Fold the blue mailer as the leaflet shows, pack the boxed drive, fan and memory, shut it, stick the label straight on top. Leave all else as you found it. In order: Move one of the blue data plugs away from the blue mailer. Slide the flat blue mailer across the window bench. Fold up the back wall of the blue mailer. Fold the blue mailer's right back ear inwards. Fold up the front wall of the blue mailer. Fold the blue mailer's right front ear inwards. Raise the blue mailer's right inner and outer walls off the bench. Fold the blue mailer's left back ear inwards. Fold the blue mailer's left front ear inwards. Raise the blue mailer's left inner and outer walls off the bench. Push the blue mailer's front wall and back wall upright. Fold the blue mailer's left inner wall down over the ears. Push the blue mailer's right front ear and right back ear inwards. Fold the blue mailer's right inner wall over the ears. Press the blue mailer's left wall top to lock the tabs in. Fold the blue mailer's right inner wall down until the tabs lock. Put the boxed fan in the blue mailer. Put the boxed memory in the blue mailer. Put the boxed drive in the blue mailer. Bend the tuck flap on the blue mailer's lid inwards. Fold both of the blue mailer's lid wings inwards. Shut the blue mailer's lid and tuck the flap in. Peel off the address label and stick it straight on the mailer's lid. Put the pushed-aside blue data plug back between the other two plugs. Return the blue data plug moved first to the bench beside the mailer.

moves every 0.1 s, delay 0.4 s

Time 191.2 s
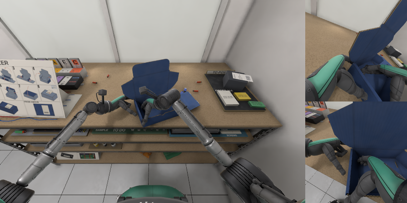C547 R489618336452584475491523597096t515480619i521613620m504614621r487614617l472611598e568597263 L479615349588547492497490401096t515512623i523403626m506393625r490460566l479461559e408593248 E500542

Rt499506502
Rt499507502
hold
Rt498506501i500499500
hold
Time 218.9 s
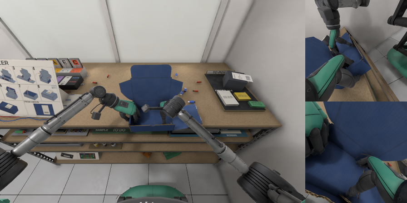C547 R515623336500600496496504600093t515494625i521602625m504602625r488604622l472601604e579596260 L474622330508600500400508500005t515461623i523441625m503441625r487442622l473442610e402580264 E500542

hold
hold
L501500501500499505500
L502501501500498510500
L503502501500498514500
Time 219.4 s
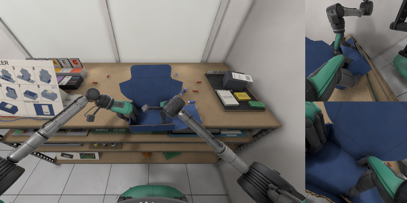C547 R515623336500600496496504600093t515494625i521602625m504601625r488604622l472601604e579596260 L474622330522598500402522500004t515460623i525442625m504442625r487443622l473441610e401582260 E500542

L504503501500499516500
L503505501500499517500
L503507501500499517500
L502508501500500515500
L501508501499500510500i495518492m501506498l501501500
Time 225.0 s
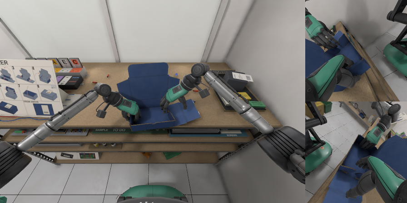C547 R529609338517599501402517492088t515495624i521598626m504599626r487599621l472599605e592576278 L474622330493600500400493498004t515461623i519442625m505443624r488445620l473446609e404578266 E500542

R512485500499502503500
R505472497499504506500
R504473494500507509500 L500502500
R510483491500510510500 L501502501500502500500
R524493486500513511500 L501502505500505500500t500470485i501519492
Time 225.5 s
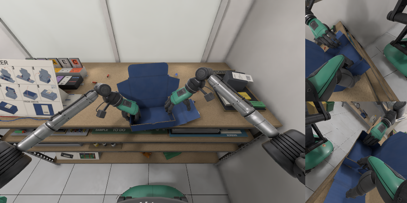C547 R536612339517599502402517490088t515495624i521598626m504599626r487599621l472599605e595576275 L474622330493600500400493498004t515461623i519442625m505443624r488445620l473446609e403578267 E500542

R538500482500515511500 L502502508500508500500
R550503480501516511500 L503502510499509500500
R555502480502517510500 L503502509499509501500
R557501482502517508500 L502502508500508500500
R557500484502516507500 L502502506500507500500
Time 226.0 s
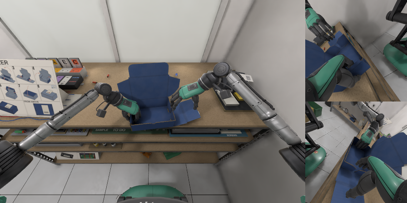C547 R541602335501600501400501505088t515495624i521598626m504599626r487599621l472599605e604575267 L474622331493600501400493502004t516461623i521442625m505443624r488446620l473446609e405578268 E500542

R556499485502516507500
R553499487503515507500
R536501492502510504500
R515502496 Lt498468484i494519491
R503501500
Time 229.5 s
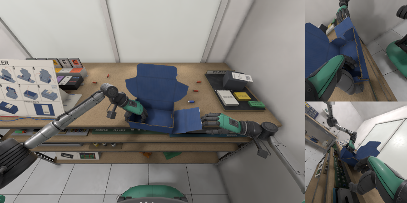C547 R565619319439576521428435524043t515518624i521576625m504576625r487577621l472578609e605589225 L479623331488599500401488488058t515491624i521419625m504418625r488415622l472413609e406579269 E500542

R478486507499498497500 Lm500496501
R479487507499498498500 Li499492501m500495501
R479489507499497498500
R479490507499497499500m500501500 Li499491500
R480491507500497499500 Lm500496501
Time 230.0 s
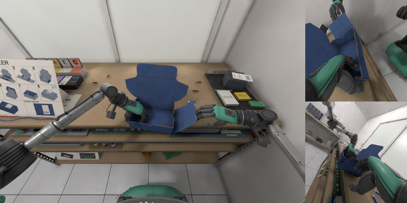C547 R556609321442580517423440521043t515518624i521576625m504576625r487577621l472578609e608587229 L479623331489599499401489488058t515491624i521419625m504417625r488415622l472413609e406579269 E500542

R480492507500497500500 Li499491500
R480493507500497500500 Li499490500
R480494506500497500500
R480495506500497500500m499501501 Li499489500
R480496506500497500500
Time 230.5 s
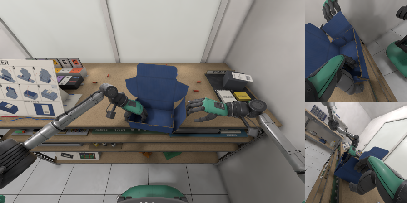C547 R545603323444582513420443518044t515517624i521576625m504576625r487577621l472578609e607587235 L479622331489599499401489488059t515491624i521418625m504416625r488415622l472413609e406579269 E500542

R480498506 Li499488500
R481502505499499498500m500501500
R482505504498500494500
R482509504498500491500 Li499487499
R484512504498500488500i500502500
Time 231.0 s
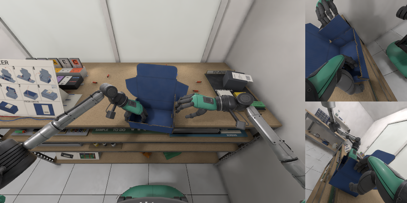C547 R534600326444582510419443514044t515517624i521576625m503576626r487577621l472578609e604588243 L479622331489599499401489489059t515491624i521418625m504416625r488415622l472413609e406579269 E500542

R486514503498500486500
R490516502497500485500i500502500m501501500 Li499487499
R494518502497500485500
R498518502497500485500i500500501m501501500 Li499491500
R500516501498500486500i500499500
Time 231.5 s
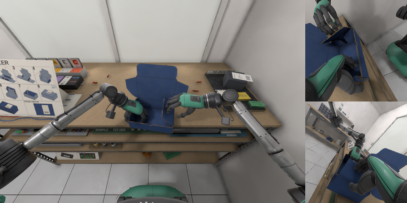C547 R525603327455589508412454514043t515517624i521575625m503576625r487577621l472578609e602588249 L478622331489599500401489489060t515491624i521417625m504415625r488415622l472413609e406579269 E500542

R501513501498500491500i500499500m500500501 Li500494500
Li500495500
hold
Li500496500
Rm500498501 Li500497500m499497501
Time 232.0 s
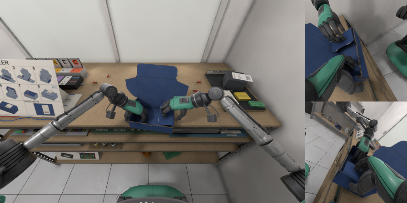C547 R523611328480598505404479516044t515517624i521577626m504577624r487577621l472578609e602585257 L479622331489599500401489488063t515491624i521412625m504415625r488415622l472413609e406579269 E500542

R501504502499500497500t500505500m500500501r500495500l500495500 Li500498500
R501507502498500491500m500501500
R500510503497500487500r500496500l500495500 Li500499501
R500511504497500485500t500503500r500496500l500495500
R501511503497500484500t500503500r500501500l500495500 Li500499501
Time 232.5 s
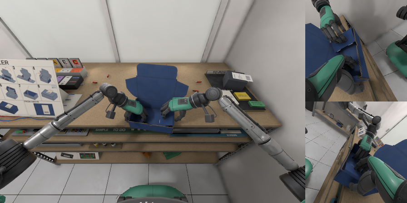C547 R523612328482598504403482516045t515517624i521576625m504578625r487577621l472579609e601585257 L479622331489599500401489488062t515491624i521412625m504416625r488415622l472413609e406579269 E500542

R502511502497500484500t500503500l500495500 Li500499500
R501510501497499487500t500503500l500495500 Li500500501
R502508501498499490500t500503500l500495500 Li500501500
R502507501498499492500t500503500l500495500
R502505501499499494500t500503500 Lm500497500
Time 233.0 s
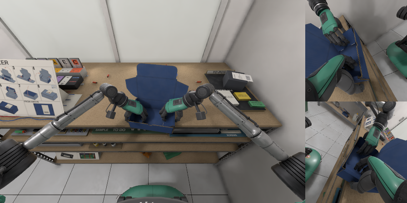C547 R525617328505600500402505517039t515523624i521576625m504579625r487572621l472570609e598583264 L479622331489599500401489488062t515491624i521413626m504416626r488415622l472413609e406579269 E500542

R502504501499499496500t499503500l501500500 Li500501500
R502504500499499498500t499503500 Li500502500
R502503500499499499500t500503500
R502502501499500499500t500503500 Li500503500
R502502501500500501500t500503500
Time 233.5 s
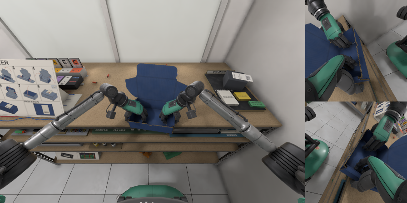C547 R526620328523597497404523515035t516528624i521576625m504579625r487574621l472563609e595582269 L479622331489599500401489488061t515491624i521414625m504416625r488415622l472413609e406579269 E500542

R502501501501500505500 Lm501496501
R503501501501500509500t500503500 Li499504501
R503500501502500514500
R504500500502500517500t500503500 L497510499m500496501
R504500500502501516500l500499500 Li499505501
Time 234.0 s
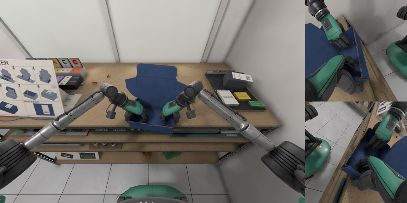C547 R527621328524597497404525513030t515532624i521577625m504579625r487574621l473565609e595582270 L479622331489599500401489488061t515491624i521414625m504416625r488415622l472413609e406579269 E500542

R504500501502501515500t500503500
R504499502502501515500
R503499502502500514500t500503500 Li500505500
R503500501502500512500t500504499i500497500m500498500l500506499
R503500501502501509500t502518493i500489498m500494499r500498500 Li500506500m500498501
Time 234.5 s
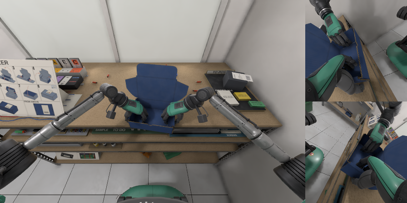C547 R527621327501600500401501513027t515536624i521576625m504579625r487574621l472568610e600584261 L479622331489599500401489488061t515491624i521414625m504415625r488415622l472413609e406579269 E500542

Rt504529485i500483496m500491498r501496500
Rt504531482i499481495m500491497r501495499l500499500
Rt504529484i499481495m500493498r500495499l500497500
hold
Rr500496500l500498500
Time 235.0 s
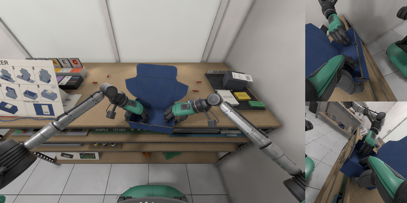C547 R528621327479598503403479513020t516540624i521574625m504577625r487574621l472573609e602586254 L479622331489599500401489488061t515491624i521415625m504415625r488415622l472413609e406579269 E500542

Rt503525486i500486496m500497500l500498500 Lm500495500
Rt503520489i500489497
R496497502t501508497i500496499m500499500r500500499l500499500
R495498502t500499500i499500500m500501500r500501500l500501500 Lm499496501
R495498502500500499500i499502500m500502500r500502500l500503500 Li500503500
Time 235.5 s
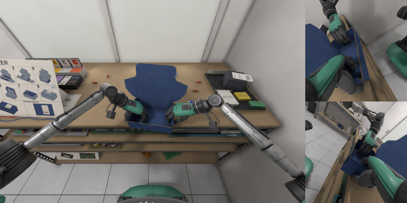C547 R528622327478598504403478513004t516548621i521566624m504568623r488568621l472571609e602586253 L479622331489599500401489488059t515491624i521417625m504417625r488415622l472413609e405579269 E500542

R495498501499500497500t500500499i500503500m500503500r500503500l500504500
R495499502498500491500t500500499i500503500m500503500r500503500l500504500 Lt500499501
R494500502498500485500l500502500 Li501502501m500498501
R494501502497500481500i500499500m500500499r499500500l500499500
R494501502497500480500t500503498i500497500m500498500r500498500l500497500 Lt501499500r500501500l500501500
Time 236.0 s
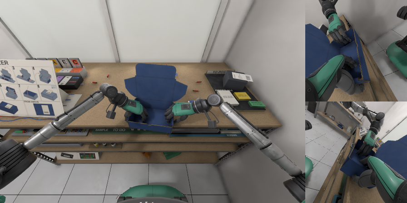C547 R527621328479598504403479513010t516543623i520567624m504569623r488569621l473572609e602586254 L479622331489599500401489488061t515491624i520417625m504415625r488415622l472413609e406579269 E500542

R494501503497500480500t500504498i500496500m500497500r500497500l500497500 Lt501495500i500504500m500501500r500506500l500506500
R495501503497500480500i500496500m500496500r500496500 Lt501493500m500502500
R496501503497500484500t500506498m500496500 Li500505500m500502500
R497500502498500490500m500497500 Lm500502500
R497500501499499495500t500507498 Lt500496500
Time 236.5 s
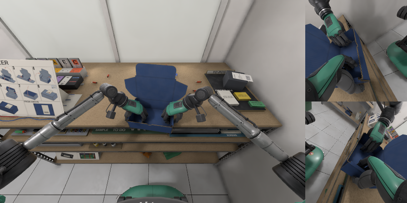C547 R527621328509600500401509514014t516540622i521567624m504570623r487570621l473573609e599583263 L479622331489599500401489488061t515492625i521417626m504414625r488416622l472414609e406579269 E500542

Rt500507497 Lt500497500i500504500
R498500501500500499500t500508497 Lt500499500i500503500
Rt499509497 Lt500500499
Rt499509497 Lt500501500i501502500m500499500
hold
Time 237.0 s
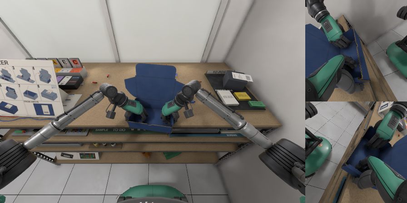C547 R526622328529596496405529513010t516540622i521564624m504565623r487567621l473572609e593581271 L479622331489599500401489488057t515488625i520417625m504416625r488421622l472419609e406579269 E500542

Rt500509496 Lt500501500
Rt499495501i500503501m500500502r500497501l500496500
Rt499493502m500499502l500495500
Rt499493502m500498502r500496501l500495500 Li500501501
Rt500495501m500496500r500495500l500495500 Lt500500501
R500501501m500495500r500495500l500495500
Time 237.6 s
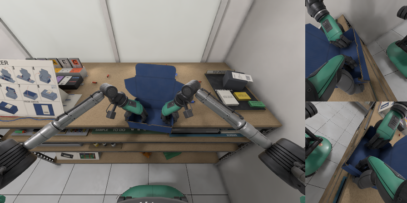C547 R526622328529596496405529513009t516541622i521565624m504565623r487567621l473572609e593581272 L479623331489599500401489488060t515491624i521417625m504416625r488421622l472419609e405579269 E500542

Rm500495500r500494500l500495500
Rt500502500i500499500m500499500r500499500l500498500
Rt501517495i500491498m500497498 Lt501495499i500504500m500501500
Rt503529487i500484495m500494496 Lt501492499i500505500
Rt504531484i500483494m500491496r501498499
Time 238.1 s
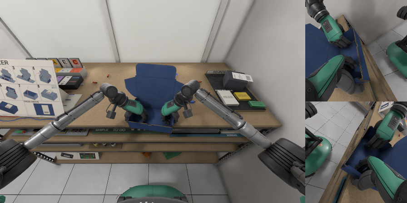C547 R526622328529596497405529513017t515532624i521568625m504561625r487560622l473563609e593581272 L479622331489599500401489488061t515492625i520416625m504416625r488421622l472419609e406579269 E500542

Ri500488496m500490496r501495498 Lt500494500i500507500m500503500r500503500l500502500
Ri499487495m500489495r501493497l500498500 Lt500496500i500505500m500502500
Rm501488495 Lt500498500l500502500
Rt504528485 Lt500499500
Rr501495498 Li501504501m500499501
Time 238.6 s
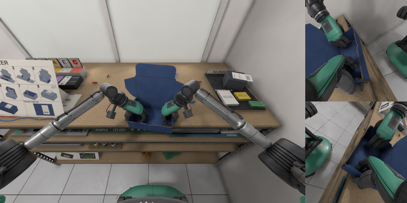C547 R526622328529596497405529513005t516540622i521560624m504561625r487560622l473562609e593581272 L479623331489599499401489488057t515488624i520417625m504417625r488421622l472419609e406579269 E500542

Lt500499501
R499500501500500501500
R500499501501500504500 Lt500499500m500499500
R501499501501501509500 Lt500499500
R502499501502501514500
R503499500503500516500 Li500503500
R503499501503500516500
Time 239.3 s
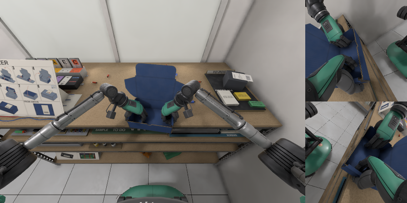C547 R526622328528596497405528513005t516540622i521560623m505560625r488559621l473560609e593581271 L479622331489599500401489488057t515490625i521417625m504418625r488424622l472422609e406579269 E500542

R503498501502501516500
R503498501502501516500 Lt500499500
R503498501502501516500t503526487i500486495r500494498l500498499
R503498501502501514500
R503498501502501510500
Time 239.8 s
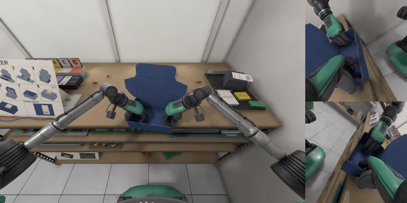C547 R527622328505600500401505513004t516541622i521560624m505560625r488560621l473560609e599583263 L479622331489599500401489488058t515490624i521417625m504418625r488424622l472422609e406579269 E500542

Rt503525487i499486494r501492497l501496499
hold
hold
R499499502500501495500
R497500502499501490500t502524488i499485494l501496499
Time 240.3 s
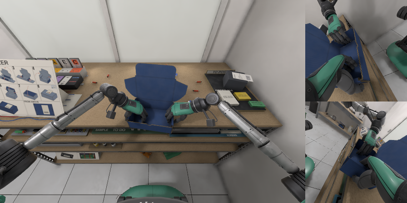C547 R527621328479598503403479513003t516542622i522561624m505560625r487561622l473563609e602586255 L479622331489599500401489488058t515490624i521417625m504418625r488424622l472422609e406579269 E500542

R495500502498501486500
R494502502498501484500
R495504502498501483500
R495506501497501483500
R496507501497501484500t503526487i499488495r500494498l499500500
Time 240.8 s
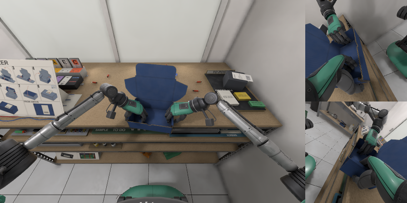C547 R527622328486599502402485512003t516542622i521560624m505560625r488560622l473562609e601585257 L479623331489599500401489488058t515490624i521417625m504418625r488424622l472422609e406579269 E500542

R498508501498500488500
R500505501500499500500t503528486m499491496r500496499
R502502501501499510500
R502501501501500510500
hold
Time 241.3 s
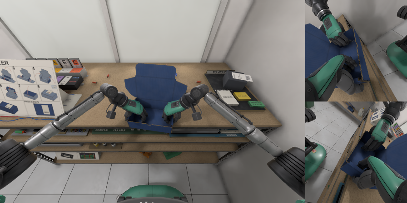C547 R526622329514599499402514513004t516540623i521558623m505558624r488558621l474559608e597582267 L479623332489599500401489488058t514490624i520417625m504418625r488424622l472422609e406579269 E500542

Rr501495498
R499502501
hold
hold
L497502499
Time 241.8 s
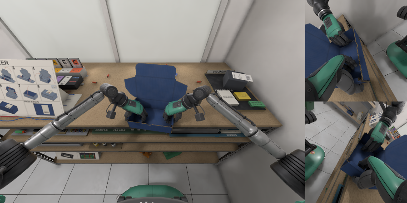C547 R526622329507600500401507512004t516540623i521559624m503558624r487558621l473559608e598583265 L479622331489599500401489488058t514490624i520417625m504418625r488424622l472422609e405579269 E500542

L497494499
L498482500499501502500
L499470501500501499500t501501500i500496500m500498500r500491500l500491500
L497459501501502493500
R499502499 L493455502501504489500
R495502502500499500500t501526486i500486494r500496498 L490468503501504491500
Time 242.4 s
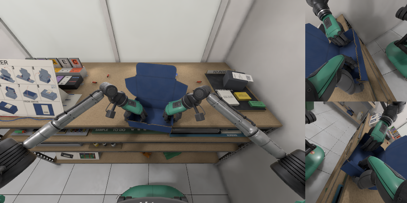C547 R526622328507600500401507512003t516540622i521559624m503558624r488558621l473559608e599583264 L478621330487599499402487488056t515490624i521420625m504417625r488424622l472422609e406578269 E500542

R489502506500498500500 L487485505500503496500
R483501511500496499500 L481496509499503499500
R478501515500495499500 L474499514
R473501519500495500500 L467501517500502500500
R470501520500494500500 L462501519500502500500
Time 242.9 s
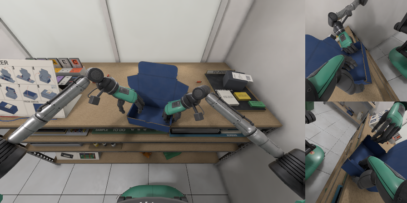C547 R525622329506600500401506511003t516541622i521560624m503558624r488557621l473559608e598583265 L475603332499600501400499494060t515491624i521416625m504416625r488415622l472413609e402574269 E500542

R470501520500494500500 L460500520
R471501520500494500500 L460500520500501500500
R473501519500495500500 L463501519
R475500516501495500500t500525487i499485494m502490495r500498500 L468500517500501500500
R481500512501496500500 L476500513500501501500
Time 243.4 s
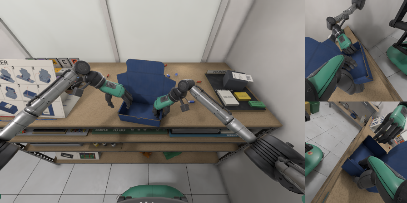C547 R512622338507600500400507502003t517541622i521560624m503558624r488556620l473559608e585583275 L459602339500600500400500497060t515491624i521415625m504416625r488415622l472413609e399571269 E500542

R488501508 L484500508
R495501504 L492500503
hold
hold
hold
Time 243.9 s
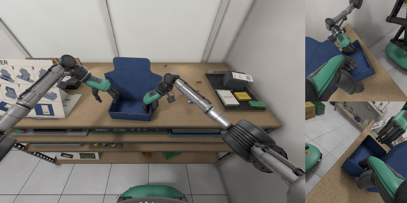C547 R499622347507600501400507493003t517541622i521560624m505558624r487556621l473559608e570579285 L443602348500600500400500499060t515491624i521415625m504416625r488415622l472413609e399567271 E500542

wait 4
R501500500t499513495i499492497m500495498r500499500 L499500502500502500500t500493500i500506500m500505500r500506500l500505500
Rt499500500i500499500m500499500r500499500 L498501505500504500500t500488500i500512500m500511500r500511500l500511500
R501499500t500499500i500501500m500501500r500501500l500501500 L497502508500505500500t500487500i500512500m500512500r500512500l500511500
R501497500t500499500i500502500m500502500r500502500l500502500 L498502508500504500500t500499500i501500500m500501500r500505500l500505500
R500489500t500499500i500502500m500502500r500503500l500503500 L498501506500503500500t500491498i500504499m500502499r500505500l500505500
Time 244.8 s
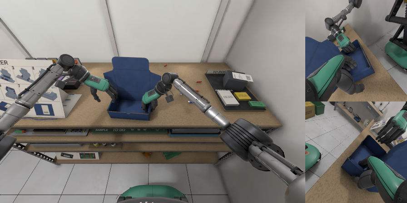C547 R498622347507600501400507493003t517541622i521560624m505558624r487556621l473559608e569578286 L441602348500600500400500499060t515490624i521416625m504416625r488415622l472413609e399567272 E500542

R500478500t500498500i500502500m500503500r500503500l500503500 L499500503500502500500t499500500i500502500m500502500r500502500l500501500
R500464500500499500500t499489501i500509501m500508500r500509500l500509500 Lt500497500i500504500m500504500r500503500l500503500
R500456500500500500500t498486501i500511501m499509500r500510500l500509501 Li500503501m500504501
R502466500500503501500t498486501i500511501m499508500 Lt501489498i500505499m500502499
R506482500499506503500t498491500i500504500m499504499 Lt500499500i500501500m500501500
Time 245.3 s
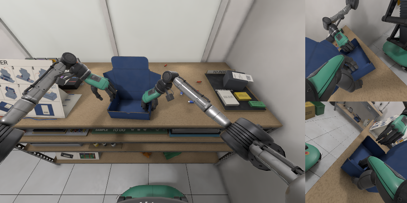C547 R498619347507600501400507493010t517537623i521564624m505562625r487559622l473562608e569578286 L440603352500600500400500507035t515477624i521427625m504426625r488428622l472426610e402566276 E500542

R511494500499509504500i500499500m499501500 L500500500t500494499i500504499m500503499
R512499499500511505500t500502500i500496500m500498500e519506490 Lt499505501i500499501m500501501
R508500499t500504500i500495500m500497500e514504492
R503500499500503501500t500504500i500495500
R500500500i500497500m500499500 Li500499500
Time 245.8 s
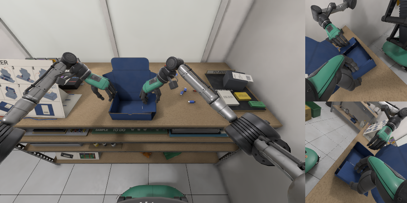C547 R500603347504600500400504499039t515520624i521576625m504573625r487570622l473571609e572574288 L440603352500600500400500507026t515472623i521432625m504430625r488430622l472428610e402566276 E500542

R499500500500500500500
R501500500500500501500t500497500i500504500m500504500r500505500l499505500 L500500499
R507501500500500507500t500491500i500510500m500510500r500510500l499510500 L503501493500497500500
R514502501501500514500 L505503488500495500500
R519502501502500518500 L505506490500496500500
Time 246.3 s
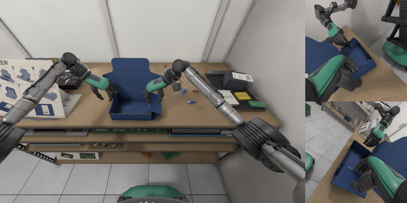C547 R503603347500600500400500508031t515523624i521570625m504569625r487570622l473571609e577576285 L440603352500600500400500507030t515476624i521431626m504431626r488430622l472428610e402566276 E500542

R519502501502501519500 L502508495500498500500
R516504501502501519500 L501511499
R512506500502501519500 L500513500
R508508500502501520500 L499513500
R505510501501502520500 Lm500498500
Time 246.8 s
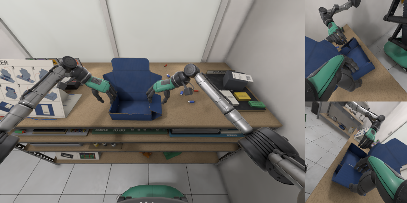C547 R508604348480598502402480507049t515515624i521579625m504579625r487579622l472581609e582580280 L441605349500600500400500502030t515476624i521431626m504431626r488430622l472428610e400568273 E500542

R504513502501502519500 Li500497501
R502513501502502518500 L498512500i500496501
R494511501502502515500 Li500496502m499497501
R486508501501501511500 Li500495502
R482503502500499502500
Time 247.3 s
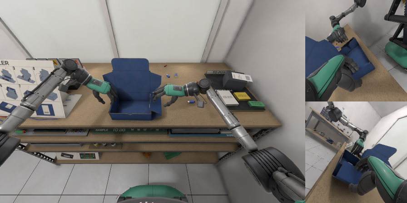C547 R512607348446584506416446508050t515515624i521579625m504579625r487579622l472581609e583589270 L442606349501600501400501501028t515476624i521433624m504432625r488430622l472428610e400569273 E500542

R483498502499498493500 Li500494502m500497501
R484495502498497486500 Li500493502m500497501
R485496502498497482500
R485497502498497480500 Lm500497501
R485499502498496480500t501501500 Li500493502
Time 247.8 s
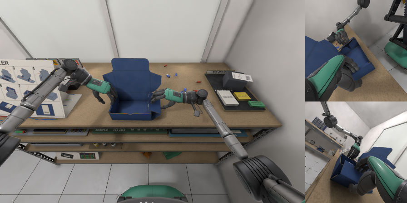C547 R506610348433573508427432508050t515514624i521579625m504579625r487579622l472581609e577594266 L442606349502600501400502501029t515476624i521433624m504432625r488430622l472428610e400569273 E500542

R485501501499496481500 Li500492503m500497502
R485502501499497481500
R486503501499498482500 Li500492502
R488503501499498485500
R493502501500498491500 Li500492501
